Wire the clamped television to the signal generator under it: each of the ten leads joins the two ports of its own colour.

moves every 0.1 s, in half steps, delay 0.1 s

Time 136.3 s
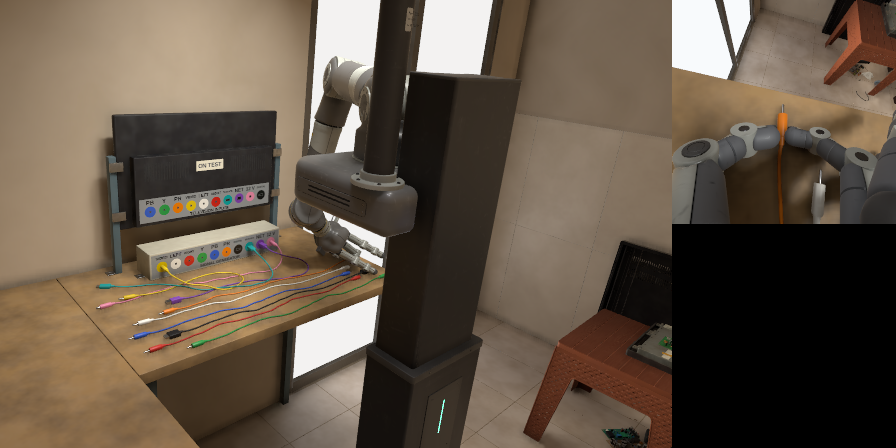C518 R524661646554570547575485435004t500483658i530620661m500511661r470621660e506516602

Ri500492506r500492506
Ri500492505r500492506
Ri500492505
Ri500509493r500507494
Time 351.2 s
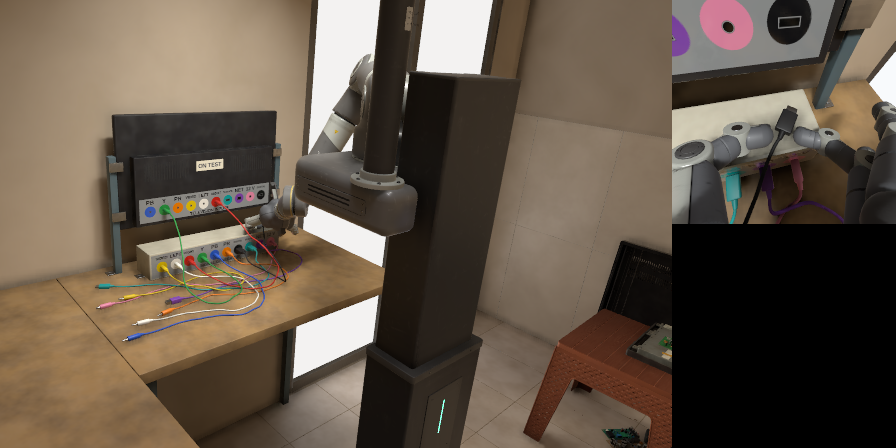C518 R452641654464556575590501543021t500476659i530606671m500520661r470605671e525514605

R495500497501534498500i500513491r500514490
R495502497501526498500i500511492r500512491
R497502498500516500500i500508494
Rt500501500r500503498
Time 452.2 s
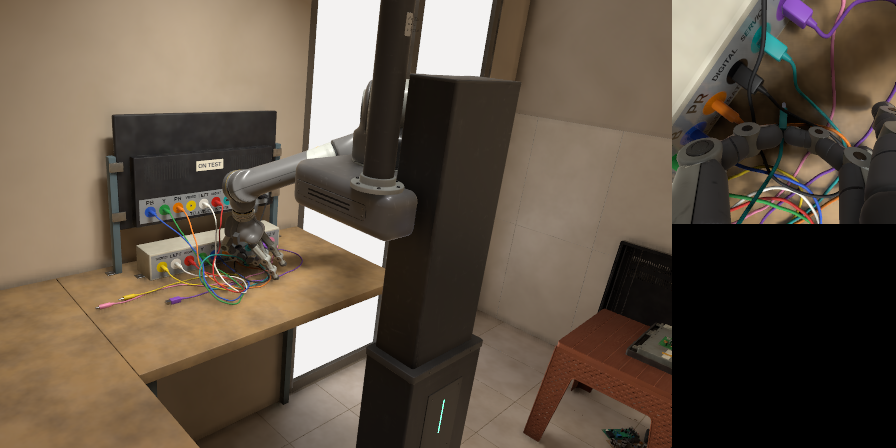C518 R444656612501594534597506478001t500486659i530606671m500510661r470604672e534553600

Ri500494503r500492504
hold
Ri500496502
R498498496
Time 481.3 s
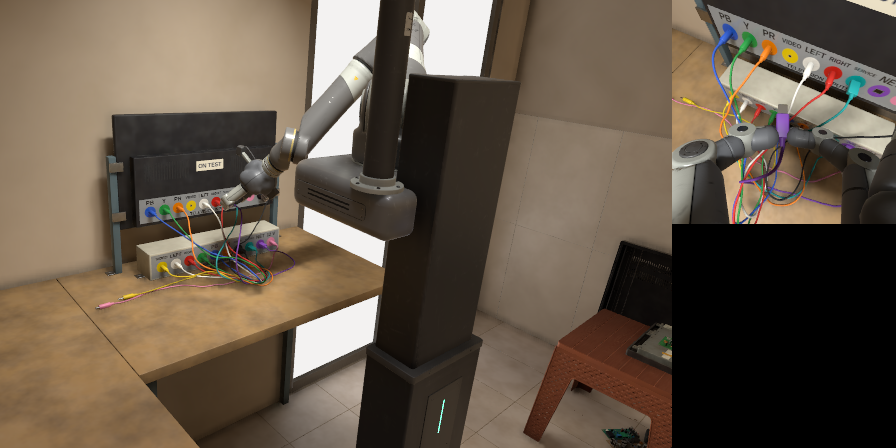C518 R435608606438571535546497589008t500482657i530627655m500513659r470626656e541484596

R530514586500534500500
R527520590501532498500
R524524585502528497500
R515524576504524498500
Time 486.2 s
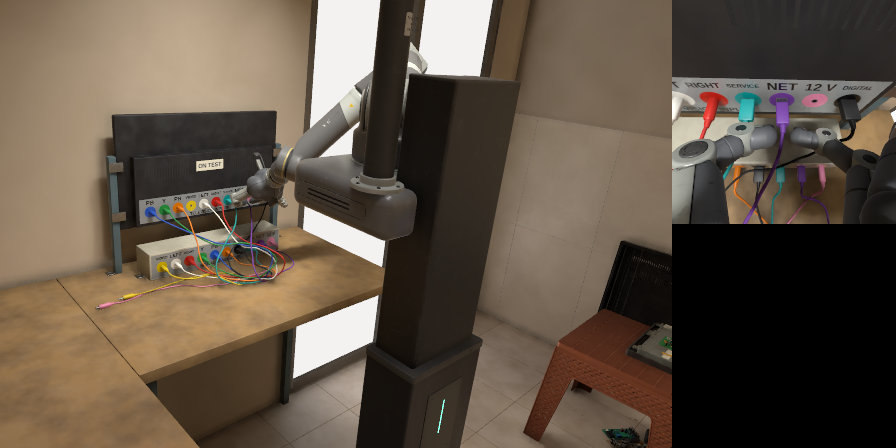C518 R439618643449562560576500564014t500480658i530625657m500517660r470625656e543505602

Rm500495500
Rt500505500m500495500
Rt500504499m500495500
Rt500504499m500495500
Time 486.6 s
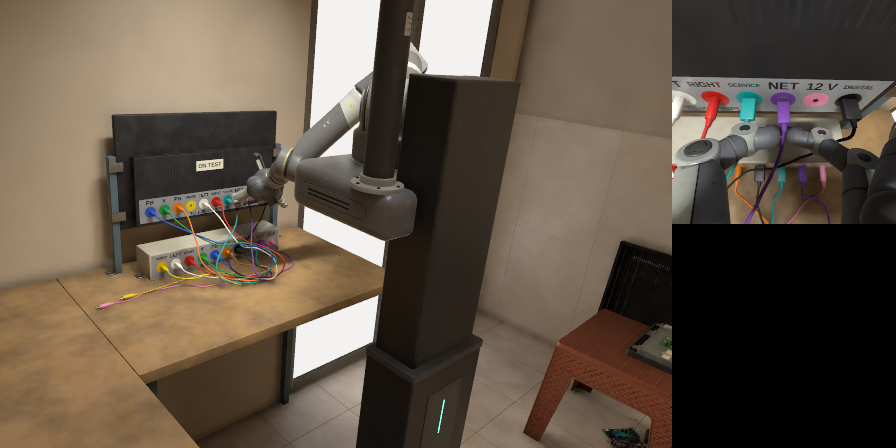C518 R439618642449562560576500565004t500484659i530625657m500512660r470625656e543505602

R499500502t500505499m500495499
R494500506m500494499
R490500512t500505499
R486498517t500507495i500498501m500487492r500497503
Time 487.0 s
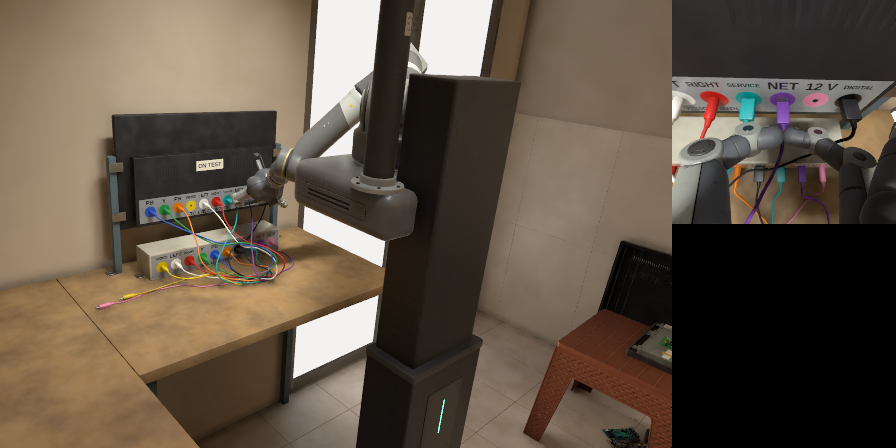C518 R439619643449562560576500565000t500488658i530625657m500509661r470625656e543505602

R482498524t500515489i500495504m500475482r500493506
R477500528t500521485i500492506m500467473r500493506
R479500525t500520486i500492506r500492506
Rt500519488i500492506m500468476r500492506
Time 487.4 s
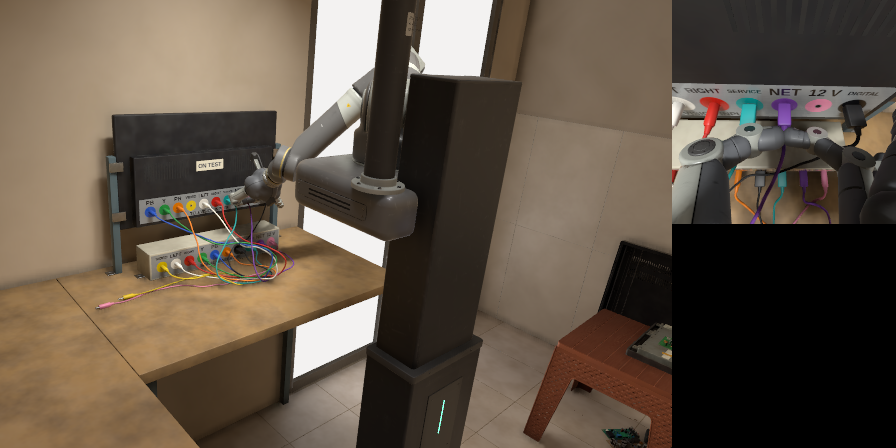C518 R437619644449562559576501565000t500490656i530620661m500508658r470620661e541505602

R485498526i500492505r500492506
Ri500492505r500492505
Ri500492505r500492505
R486498525i500493504m500469477r500493504
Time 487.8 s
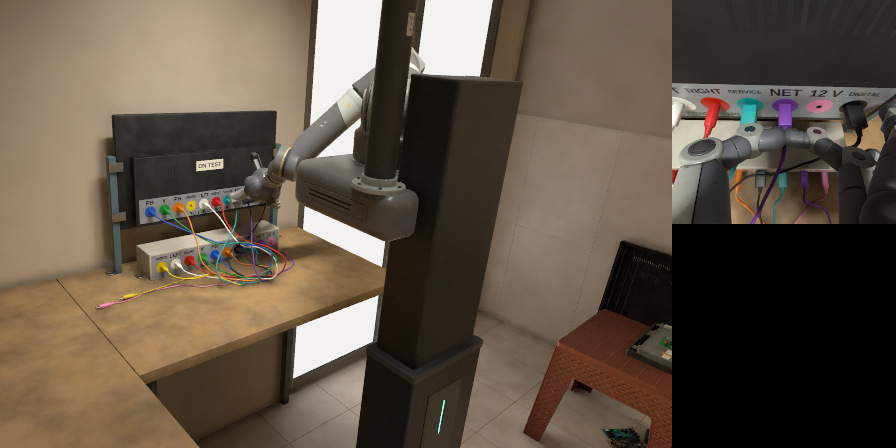C518 R437619644448562559576501565000t500490655i530610668m500508658r470611668e541505602

R495498516t500512493i500501500m500478485r500501499
R504498505t500498499i500511493m500497496r500512492
R503498502t500488503i500518488m500512501r500518487
Rt500488502i500516488m500514501r500516488
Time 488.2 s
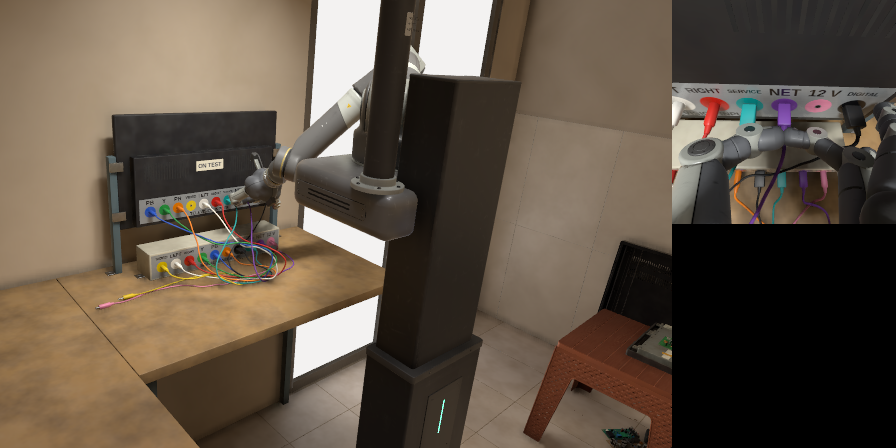C518 R437618644449562560576500565000t500488656i530609669m500508659r470609669e542505602

R504490498t500487502m500515502
R505478492t500488502i500503497m500507501
R508470484t500491502i500502498m500502501r500501499
R511466479500498500500t500499501
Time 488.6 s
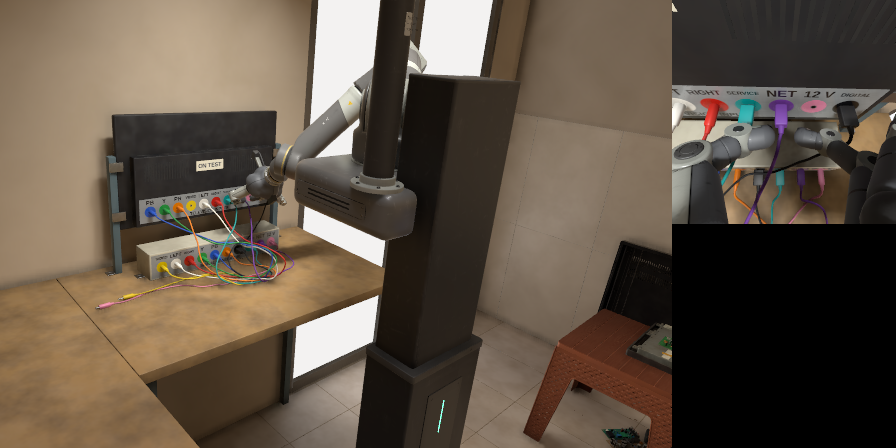C518 R438616643449562560576500565023t500476657i530623659m500522660r470624657e543502602

R507462471501488498500t500503500m500499500
R500458464501476496500m500499500
R491458451501470496500i500503497
R482460440499468497500
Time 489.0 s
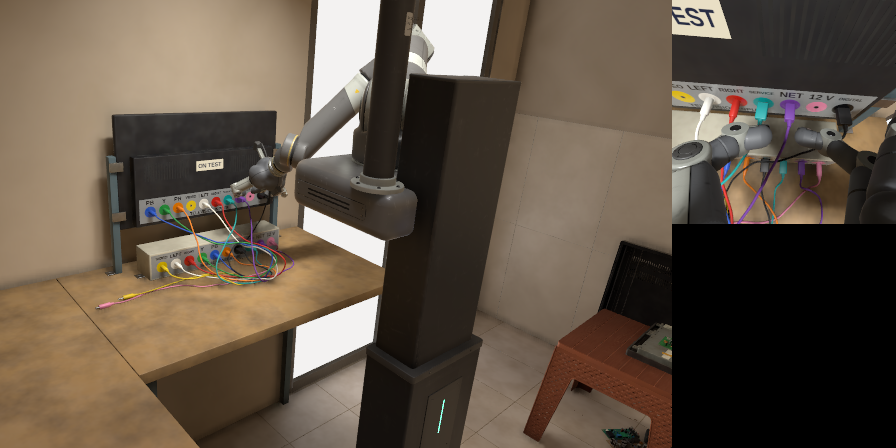C518 R440608637445562555570499571023t500476658i530623659m500522660r470625657e546493599

R472468429499466497500
R463474421499466497500
R456480417501470498500
R455486416501474498500
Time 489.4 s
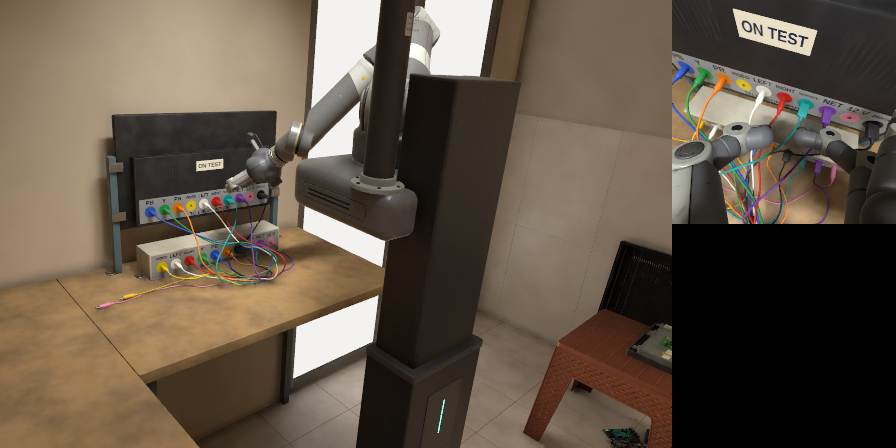C518 R434600621434564540550497587021t500477658i530622659m500521660r470625657e547484595

R453492414499476497500
R451496418501476498500
R451500418501478498500e460504507
R451504418501478498500
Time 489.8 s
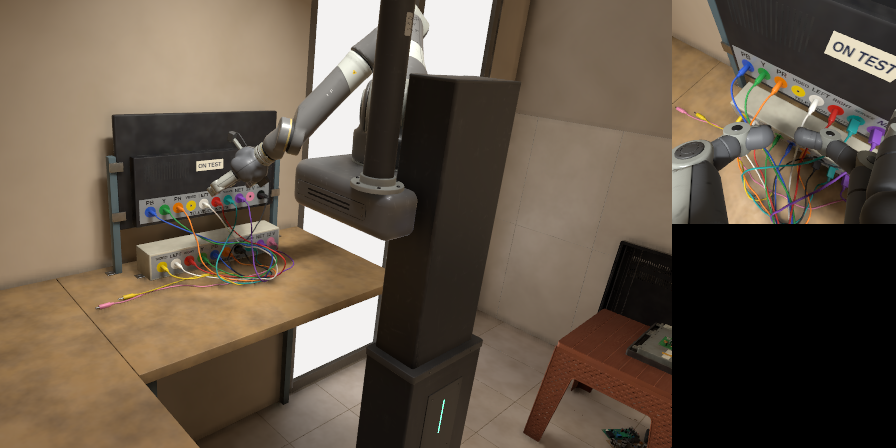C518 R423598602429565528532495594021t500477658i530622659m500521660r470625657e538481595

R451508418501480498500
R449510417501480498500
R448512418501480498500
R447516420501480498500
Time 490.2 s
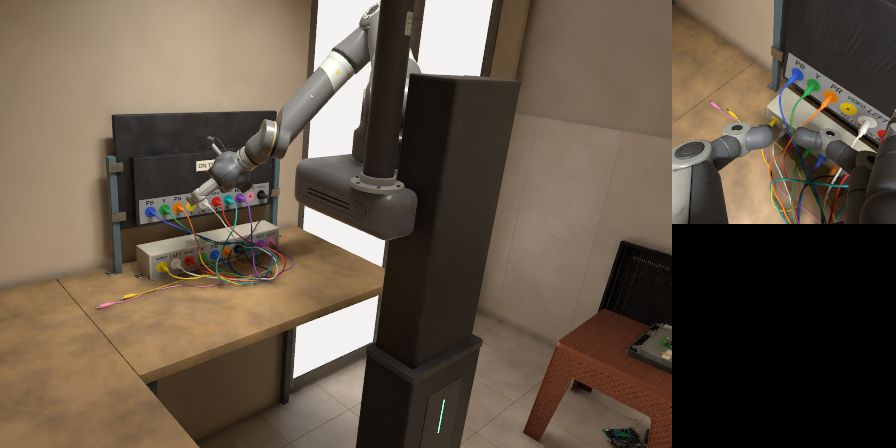C518 R412600583426565517517493598021t500477658i530622659m500521660r470625657e526483596

R449520421501480498500
R448522423501480498500
R447524425501480498500
R447528425501478498500
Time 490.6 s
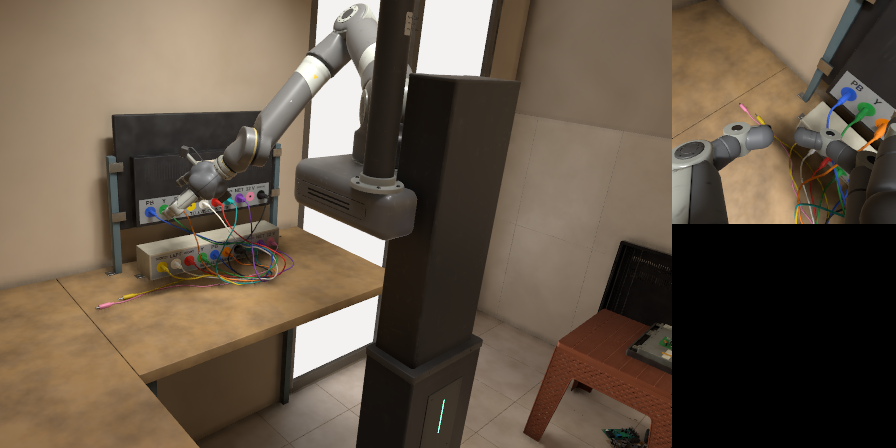C518 R400604565425566506501492600021t500477658i530622659m500521660r470625657e510487596

R447532427501478498500
R448538430501476498500
R448548437503472499500
R450556448504470498500
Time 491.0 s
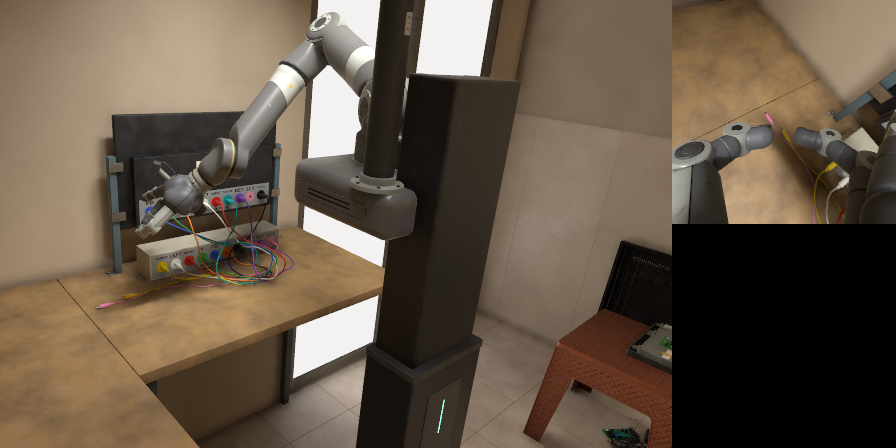C518 R388611548426567494484491598021t500477658i530622659m500521660r470625657e493493593

R459562471504468498500
R471568493504466498500
R485572519504466501500
R498574539504468501500
